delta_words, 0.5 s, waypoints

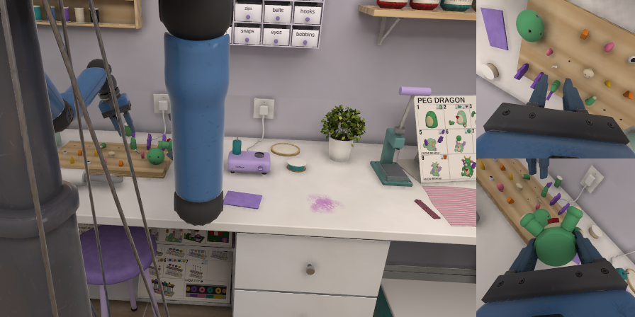R -170 507 1174, -41 48 78, 55 -55 63, 72. L -374 510 1313, 29 95 12, -94 31 -17, 32. Base. Camera 626, 1 42 91, 100 -4 0

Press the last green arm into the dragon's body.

R right 2 up 7 away 3 tipnear 16 cw 17 tipleft 35 close 10 L left 79 down 27 away 42 tipaway 12 cw 9 tipleft 15 B500500500
